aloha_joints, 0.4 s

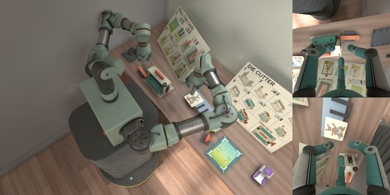R joints 95 21 -88 96 -123 115 55, 499 -62 167, -1 0 -100, -95 32 1, 44, tips 0 -30 146, 26 15 147, -26 15 147. L joints 95 58 -76 134 -120 126 150, 349 256 199, 0 0 -100, -45 89 0, 38, tips 0 27 147, 23 -13 147, -24 -14 146. Torso joints 326. Base. Camera -45 -412 1110, 25 42 -87, 84 -54 -1
[1.663, 1.019, -1.330, 2.339, -2.091, 2.201, 2.613, 0.27, 0.000, 0.027, 0.147, 0.023, -0.013, 0.147, -0.024, -0.014, 0.146, 1.666, 0.373, -1.530, 1.667, -2.142, 2.009, 0.961, 0.31, 0.000, -0.030, 0.146, 0.026, 0.015, 0.147, -0.026, 0.015, 0.147, 0.326, 0.000, 0.000, 0.000]

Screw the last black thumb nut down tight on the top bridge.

[1.664, 1.020, -1.327, 2.346, -2.089, 2.202, 2.619, 0.27, 0.000, 0.027, 0.147, 0.024, -0.013, 0.147, -0.024, -0.014, 0.146, 1.667, 0.376, -1.529, 1.676, -2.143, 2.010, 0.967, 0.31, 0.000, -0.030, 0.147, 0.026, 0.016, 0.146, -0.026, 0.015, 0.147, 0.326, 0.021, 0.014, -0.098]
